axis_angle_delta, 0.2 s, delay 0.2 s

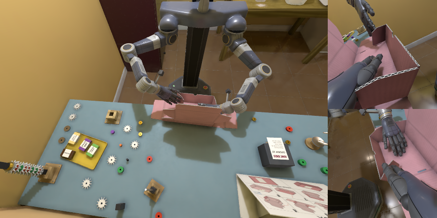R 422 -179 850, -75 10 -66, 46 79 -41, 29, tips 56 104 75, 26 143 97, 4 153 102, -17 145 98, -40 125 83. L 520 77 741, -19 -14 -97, -10 99 -12, 30, tips 55 -104 74, 27 -144 97, 5 -154 102, -18 -146 97, -40 -122 85. Base. Camera 1014 -101 1641, -48 -10 -87, -11 99 -6

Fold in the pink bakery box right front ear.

right position: -2.8 3.8 -1.1; rotation: 0.05 0.71 -0.70 6.6; gripper: 3.0; thumb: 0.0 0.0 0.0; index: 0.2 0.1 -0.1; middle: 0.0 0.0 0.0; ring: 0.0 -0.1 0.0; little: 0.0 0.0 -0.1
left position: -0.1 0.1 -0.5; rotation: 0.80 0.58 -0.17 1.9; gripper: 2.8; thumb: 0.0 0.0 0.0; index: 0.1 0.0 0.0; middle: -0.1 0.3 0.3; ring: 0.0 0.6 0.6
base: 0.0 0.0 0.0
